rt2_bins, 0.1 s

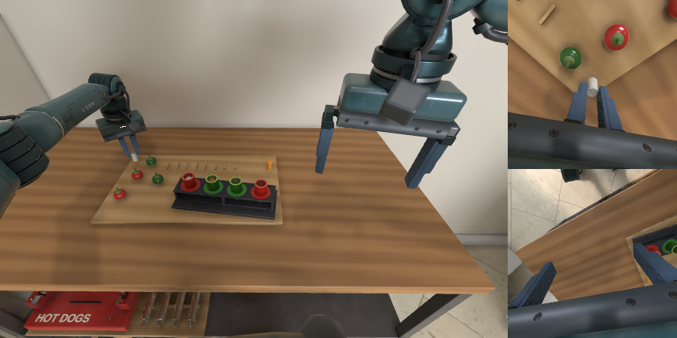R 387 -66 273, 0 0 -100, 0 100 0, 110. L 580 532 60, 6 9 -99, -78 63 1, 15. Base. Camera 112 22 482, 74 19 -65, 25 -97 0

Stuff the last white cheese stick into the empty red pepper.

0 128 128 128 128 128 128 0 126 112 135 128 128 128 224 128 128 128
